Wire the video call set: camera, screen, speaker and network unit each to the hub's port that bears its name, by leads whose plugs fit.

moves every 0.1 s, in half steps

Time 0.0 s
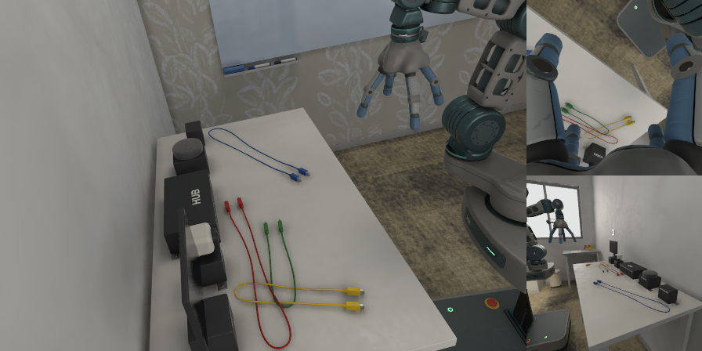C535 R566620473500600500509500400160t500407658i593500658m500593658r407500658e634578483

hold
R500494500
R500480500e500482500
R500464500e500464500
R500458500e500456500
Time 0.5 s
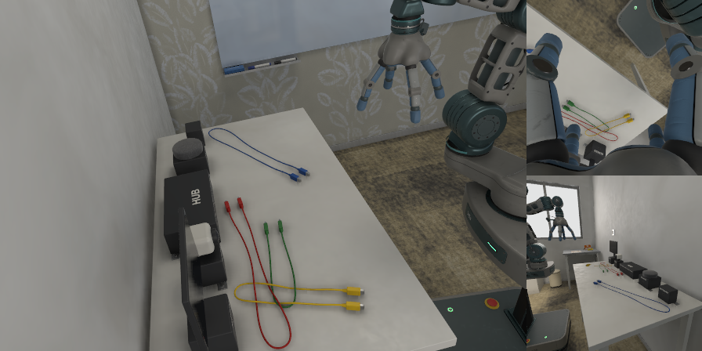C535 R566614473500600500509500400160t500407658i593500658m500593658r407500658e633574483

R500462500e502458500
R500474500e502468500
hold
R500498500
hold
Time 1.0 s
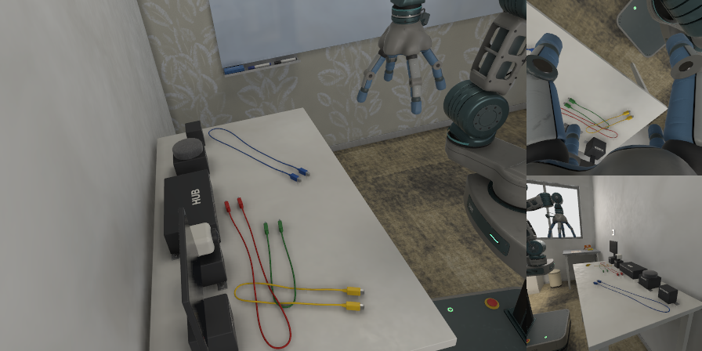C535 R566610473500600500509500400160t500407658i593500658m500593658r407500658e634568483

hold
R478514490t500503500i497500500m500497500r503500500
R451530478t500512500i488500500m500488500r512500500
R425548465
R412556461t500511499i489500499m500489499r511500499
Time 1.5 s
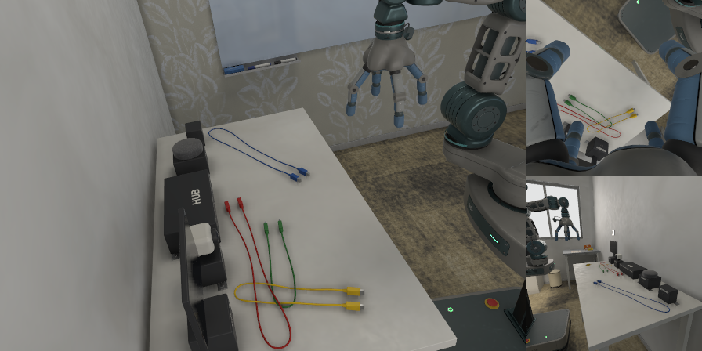C535 R557615469500600500509500400148t500417658i584500658m500584658r416500658e626566481

R427546468498502502500t500511499i490500499m500490499r510500499e436488495
R454530480495504505500t500512500i489500500m500489500r511500500e460492505
R471520487493504507500t500513500i488500500m500488500r512500500e481498506
R473520487491506508500t500513500i488500500m500488500r512500500
R469524485493504507500t500512500i488500500m500488500r512500500
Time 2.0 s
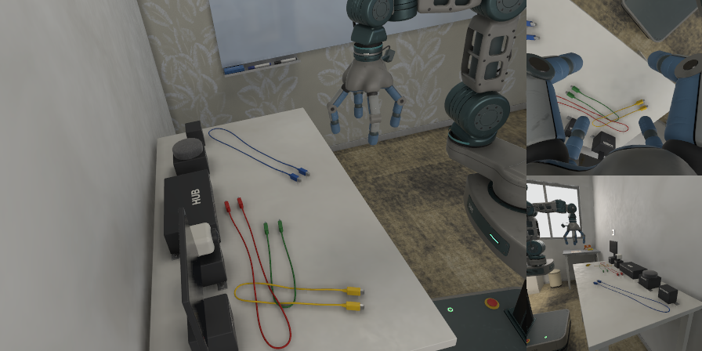C535 R544624463497600497506497400114t500435657i568500658m500568658r432500658e615565480

R469520487493504507500t500512500i488500500m500488500r512500500
R454528484486512513500t500512500i488500500m500488500r512500500
R428544474474522525500t500512500i488500500m500488500r512500500
R417554468468528536500t500512500i488500500m500488500r512500500
R421552469467532541500t500512500i488500500m500488500r512500500
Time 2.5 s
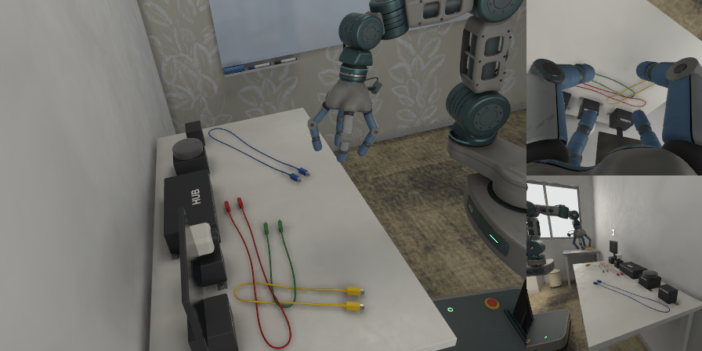C535 R526635456475595480491477403075t500455657i549500658m500549658r451500658e612565480

R423550469469532544500t500512500i488500500m500488500r512500500
R421552468472532546500t500512500i488500500m500488500r512500500
R425552469477528543500t500512500i488500500m500488500r512500500
R432548470482524536500t500512500i488500500m500488500r512500500
R443538476489518528500t500512500i487500500m500487500r513500500
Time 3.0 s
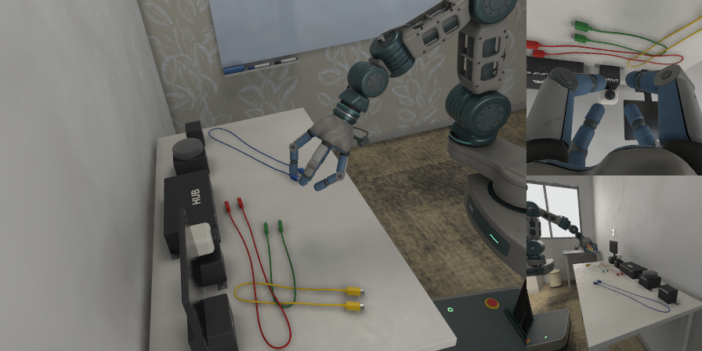C535 R505648448439574472481452414038t500474658i532500658m500532658r468500658e608565480

R458528481493510519500t500511500i487500500m500487500r513500500
R477516488498506511500t500505500i487500500m500487500r513500500
R491508496i498500499m500498499r502500499
Rt500513494i482500491m500482491r518500491
R500500502500500500500t500501499i497500499m500497499r503500499
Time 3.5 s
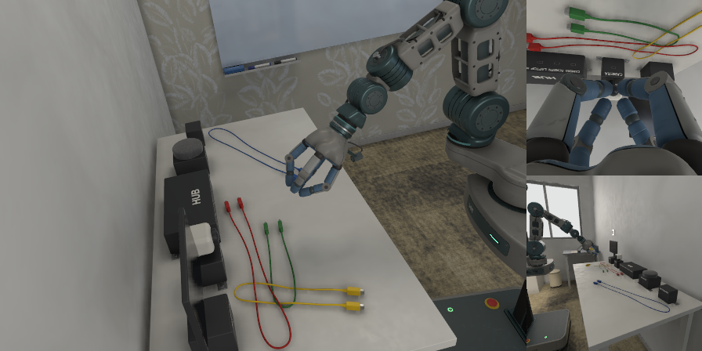C535 R501651445433569473481449416016t500484657i519500656m500519656r481500656e602566477

Rt500511494i481500491m500481491r519500491
Rt500515490i474500483m500475483r526500483
Rt500523484i466500473m500466473r534500473 B500500497
Rt500516490i475500482m500475482r525500482 B500500488
Rt500509495i484500489m500483489r516500489 B500500475
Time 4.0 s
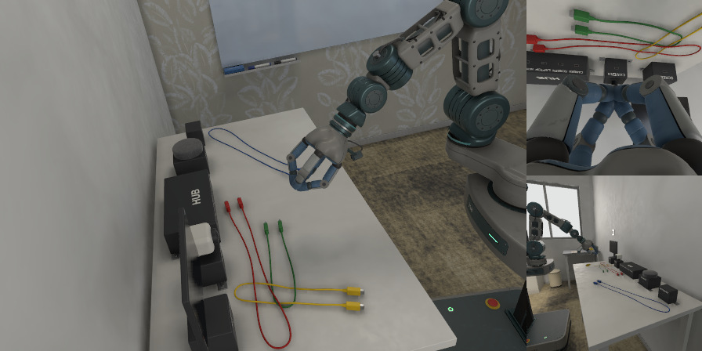C535 R501651447433570474480449416000t500490653i509500653m500509653r491500653e603566478

R500500502t500503498i492500495m500492495r508500495 B500500463
Rt500498501i501500500m500501500r499500500 B500500453
R500498502t500494503i506500503m500506503r493500503 B500500444
R500498502i506500502 B500500436
R500500502r496500502 B500500431
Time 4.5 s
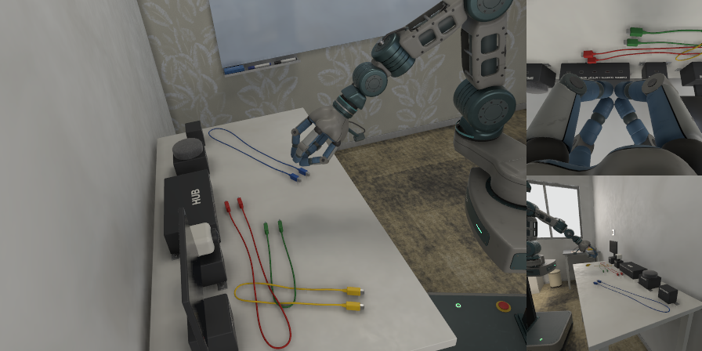C535 R504651476429570487464449421010t500485656i514500655m500514655r485500655e610566486

R500500502t500509495i487500492m500486492r514500492 B500500427
Rt500520488i471500481m500472480r529500480 B500500424
Rt500524483i466500473m500466472r534500472 B500500423
R500500500t500517488i474500480m500473479r526500479 B500500425
Rt500511493i482500487m500481487r518500487 B500500429
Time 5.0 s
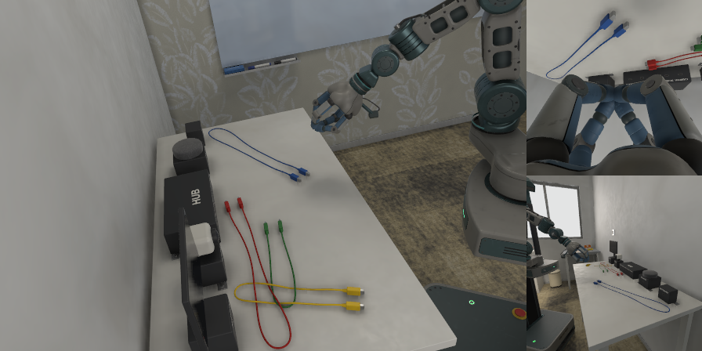C535 R521651520429570510442449437000t500490652i509500652m500509652r491500652e623566496

Rt500505497i490500494m500489493r510500494 B500500434
Rt500499500i498500499m500498498r502500499 B500500441
R500500498t500494503i507500503m500506503r493500503 B500500450
Rt500494503i507500503m500507503r493500503 B500500460
R498500498 B500500471
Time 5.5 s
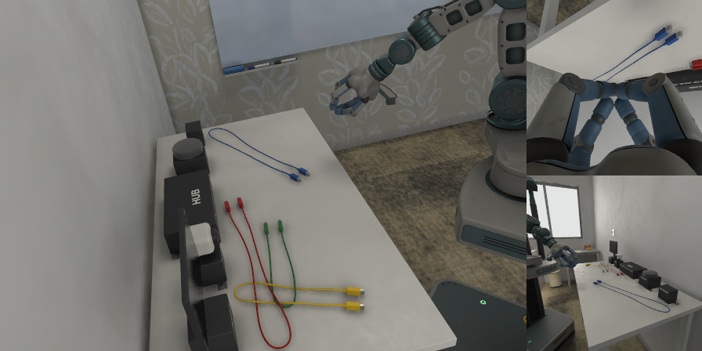C535 R537651543432569523431449448010t500485655i514500654m500514654r486500654e635566501

R498500498t500512493i482500489m500482489r518500489 B500500483
R498500498t500527481i463500470m500462469r537500470
Rt500533474i456500456m500455455r544500456 B504500508
Rt500526480i463500465m500462464r537500465 B509500522
R496502501t500520485i470500473m500468472r530500473 B515501537
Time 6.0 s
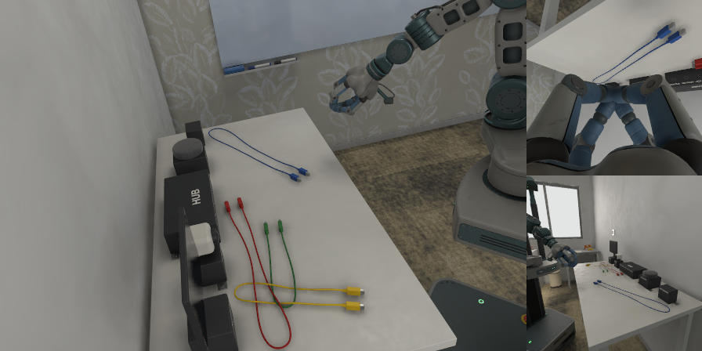C535 R534651543432569522431449448000t500491652i508500651m500509652r492500651e633566502

Rt500515490i476500481m500475480r524500481 B521501549
R497500496t500510493i483500487m500482486r517500487 B526501558
Rt500504497i490500493m500489492r510500493 B529502565
Rt500499500i498500498m500497497r502500498 B530502571
Rt500494503i507500503m500506502r493500503 B531502572
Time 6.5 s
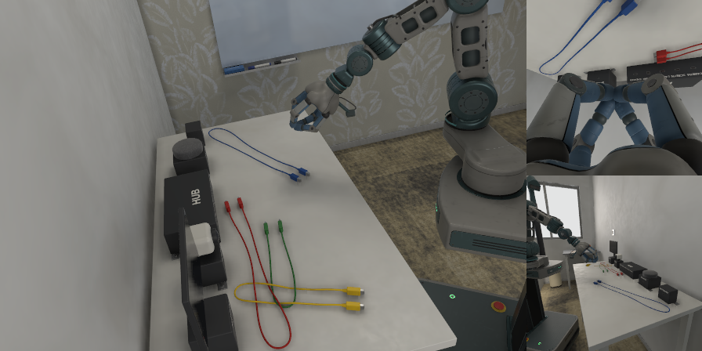C535 R500651519428570505446449433005t500488653i510500651m500512652r490500651e608566504

Rt500492504i510500504m500508504r490500504 B531502570
Ri508500504r492500504 B530502567
Rt500513492i481500488m500481488r519500488 B527502561
Rt500530479i460500467m500460466r540500467 B523501552
Rt500534473i455500455m500455455r545500455 B518501540
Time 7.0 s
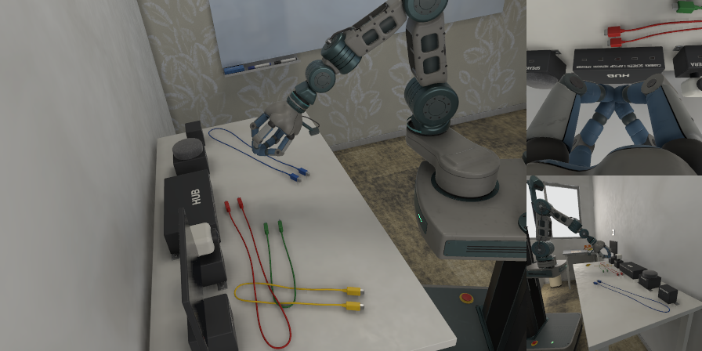C535 R475651491429570489462449422001t500490651i509500650m500510651r491500650e582566500

Rt500525481i464500465m500463464r536500465 B513501528
R500498502t500519486i470500474m500469473r530500474 B507501515
R501498504t500514490i477500481m500475480r523500481
Rt500509494i483500487m500482487r517500487
R502500502t500504498i491500494m500489493r509500494
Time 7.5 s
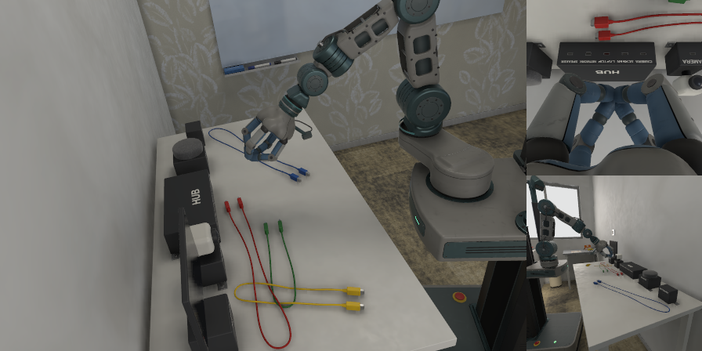C535 R470651485430569486466449421002t500489651i509500650m500510651r491500650e576566498

Rt500499501i498500499m500497498r502500499
Rt500494504i507500503m500506503r493500503
Rt500491505i510500505m500510505r490500505
Rt500493503m500508504r491500504
Rt500511493i484500490m500483490r516500490
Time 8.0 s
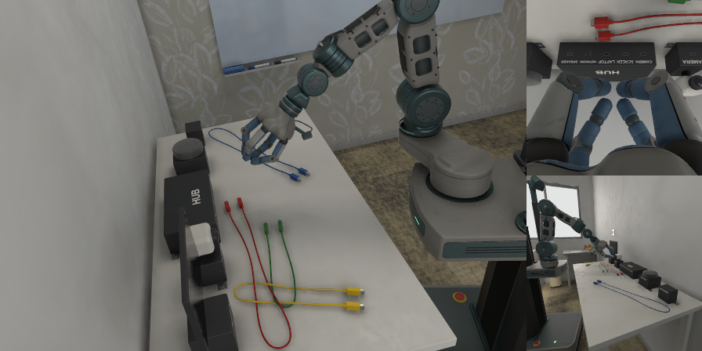C535 R471651485430569485466449421019t500481656i518500655m500519655r482500655e576566498

Rt500529480i462500469m500461468r538500469
Rt500534473i455500455m500454454r545500455
Rt500527478i463500462m500461460r537500462 B500500500
Rt500521484i468500471m500467469r531500471
Rt500516489i474500479m500473477r526500479
Rt500511493i481500485m500479484r519500485
Rt500506496i488500491m500486490r512500491
Rt500501500i495500497m500494496r505500497
Rt500496503i503500502m500502501r497500502
Rt500491505i511500506m500510505r489500506
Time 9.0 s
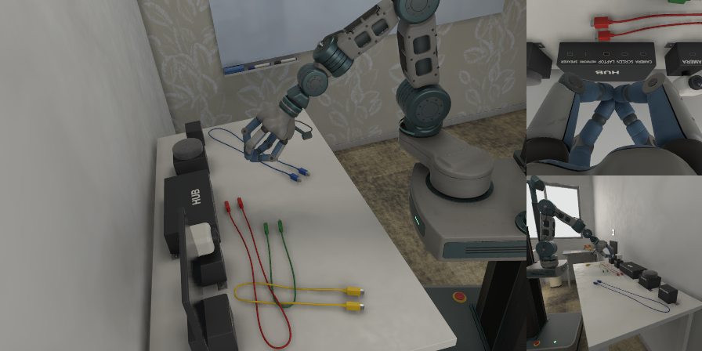C535 R471651485430569485466449421007t500486653i511500651m500513652r489500651e576566498

Ri510500505
Rt500501500i499500500m500498500r501500500
Rt500520488i472500481m500472481r527500481
Rt500533476i456500460m500455460r544500460
Rt500529475i460500459m500459458r540500459
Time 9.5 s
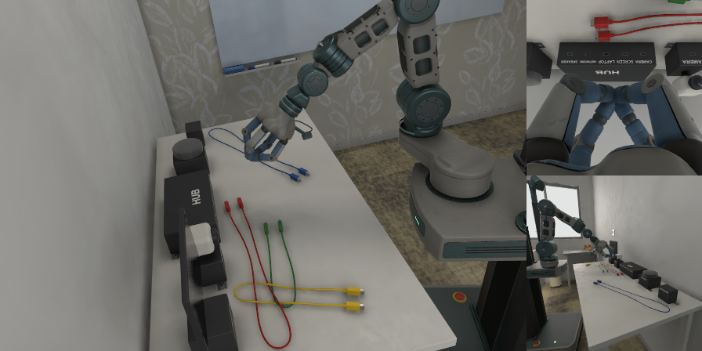C535 R471651485430569485466449421002t500489651i509500650m500510651r491500650e576566498

Rt500523482i467500468m500465467r533500469
Rt500517487i473500476m500471475r527500477
Rt500512492i479500484m500478483r521500484
Rt500507496i486500490m500485489r514500490
Rt500502499i493500496m500492495r506500496
Rt500497502i501500501m500500499r499500501
Rt500492504i509500505m500508504r491500505
Rt500492504i510500505m500509505r490500505
Rt500500501i501500500m500500501r499500500
Rt500519489i475500482m500474482r525500482
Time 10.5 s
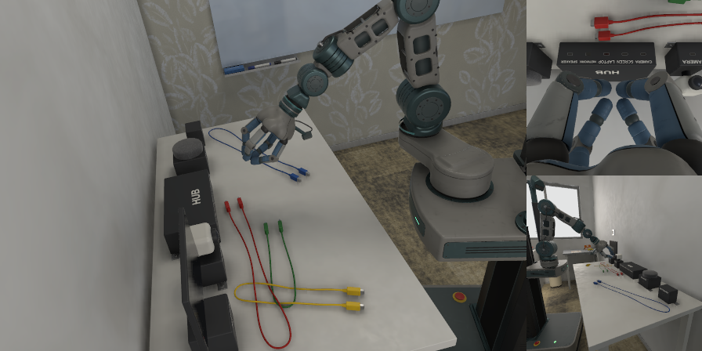C535 R471651485430569485466449421017t500482656i517500654m500518655r483500654e576566498

Rt500533476i457500461m500456460r543500461
Rt500530475i460500459m500460458r539500460
Rt500522483i468500471m500467469r531500471
Rt500517488i475500479m500473477r525500479
Rt500512492i481500485m500479484r519500486
Rt500506496i488500491m500486490r512500492
Rt500501499i495500497m500494496r504500497
Rt500496502i503500502m500502501r497500502
Rt500491505i511500506m500510505r489500506
hold
